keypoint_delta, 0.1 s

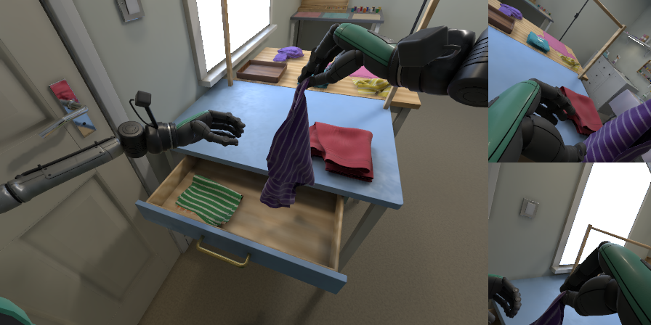R 102 160 373, -56 72 41, -22 -60 77, 0, tips 11 41 125, 17 50 125, 4 50 126, -13 47 122, -27 49 109. L -30 304 415, 94 25 -24, -26 4 -97, 40, tips 15 -20 125, 21 -75 125, 4 -75 125, -13 -74 121, -27 -76 109. Base. Head 14 36. Camera 1277, -3 69 72, 100 4 0

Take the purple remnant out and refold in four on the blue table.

R500500500t506523491i502487495m501492496r500500500l500500500 L515500472505493510499493498t500496499i500504500m500504500r500504500l500505500 B500500500
